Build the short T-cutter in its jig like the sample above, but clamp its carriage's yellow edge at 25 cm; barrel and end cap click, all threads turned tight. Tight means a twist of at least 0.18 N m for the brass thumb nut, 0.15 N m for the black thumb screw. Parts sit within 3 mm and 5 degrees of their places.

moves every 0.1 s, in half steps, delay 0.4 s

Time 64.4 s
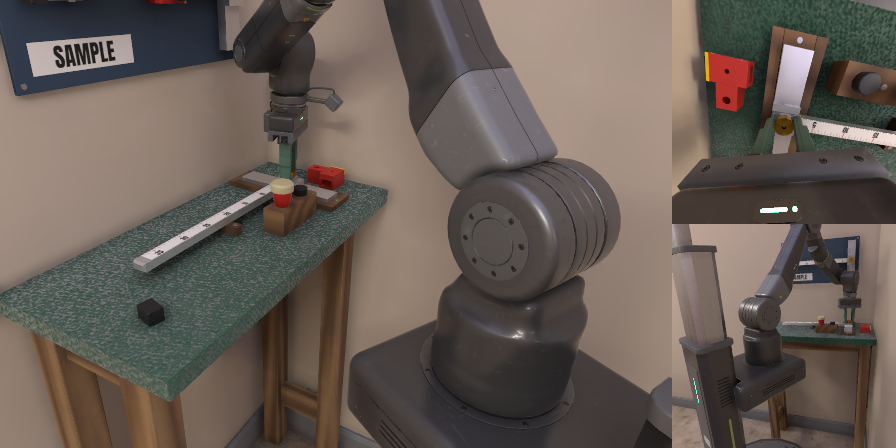C527 R481588475500600500480500402026e507469411

hold
R502500498
hold
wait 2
R502490500
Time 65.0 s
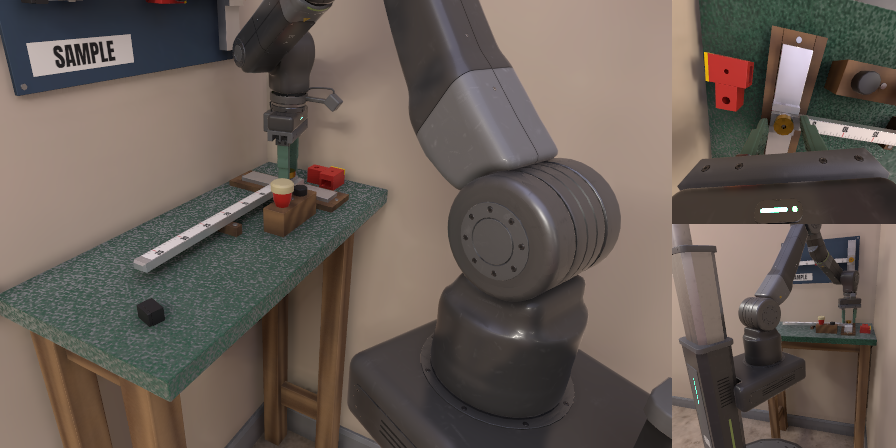C527 R481588475500600500479499402045e507469411

R502482500500496500503
R508470503500486500500
R515462508500472500521
R524458516500456500500
R529462521500442500519
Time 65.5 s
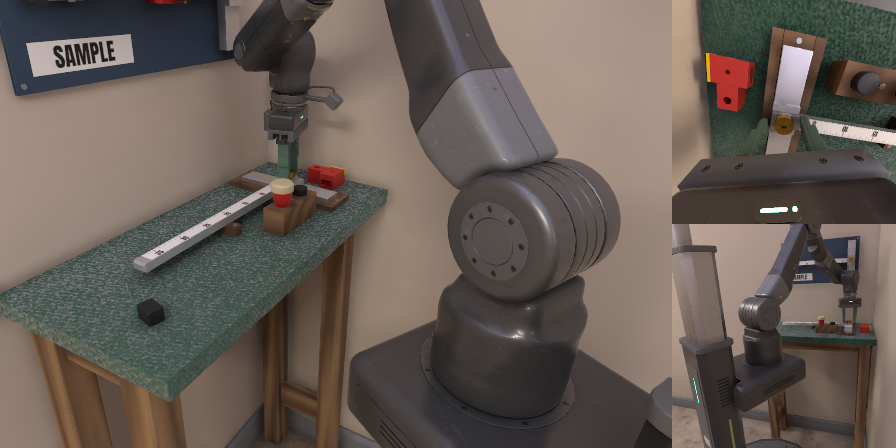C527 R481587475500600500479499402045e508469410

R536474526502430500500
R540486528502420500500
R540502530500418500500
R538516528500422500500
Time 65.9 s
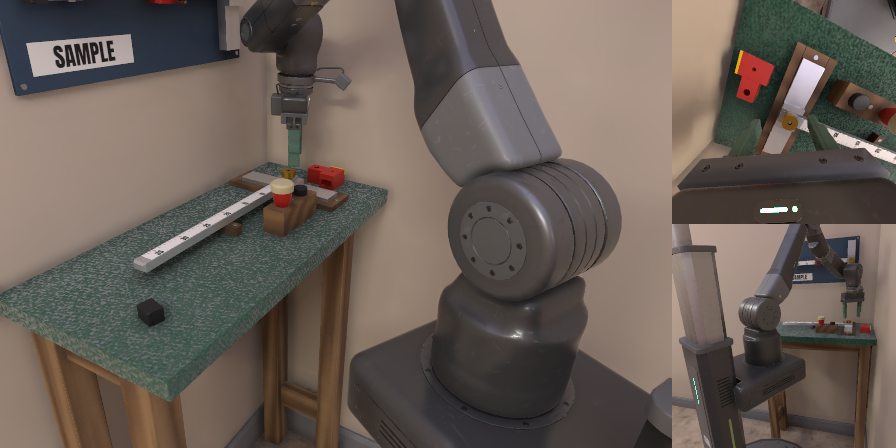C527 R485579478500600499506499400077e511466409

R535524524500432498500
R529524519502444498503
R520520513502460500500
R511516506500476500500
